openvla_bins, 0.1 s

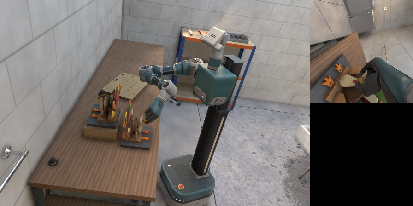R -45 96 1355, -70 60 40, -4 52 -85, 10, tips 15 29 123, 16 65 125, 6 43 72, -10 40 65, -21 39 58. Base. Camera 960, 13 -83 -54

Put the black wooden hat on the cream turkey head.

128 128 128 128 128 128 38 128 128 128 128 128 128 128 128 129 128 128 128 128 128 128 128 128 128
